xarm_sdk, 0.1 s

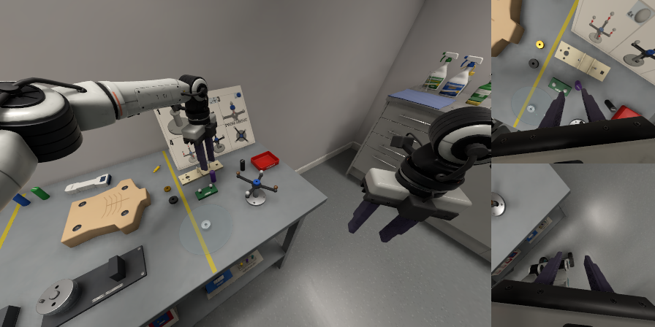R 339 -289 140, 0 0 -100, -32 -95 0, 56. L 611 139 116, -2 0 -100, 95 -32 -1, 42. Base. Head 0 41. Camera 154 0 512, 75 0 -66, 0 -100 0
right.set_servo_cartesian([339.4, -289.1, 139.7, 179.9, 0.0, -18.7])
right.set_gripper_position(373)
left.set_servo_cartesian([610.8, 139.1, 116.5, -179.2, 0.4, 71.4])
left.set_gripper_position(281)
base.move(0.0, 0.0, 0.0)
head.move(0.0, 41.2)

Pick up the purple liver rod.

right.set_servo_cartesian([339.4, -288.7, 139.7, 180.0, 0.0, -18.7])
left.set_servo_cartesian([625.6, 134.9, 96.2, -180.0, 0.1, 70.8])
base.move(-0.1, 0.0, 0.0)
head.move(-0.1, 41.3)
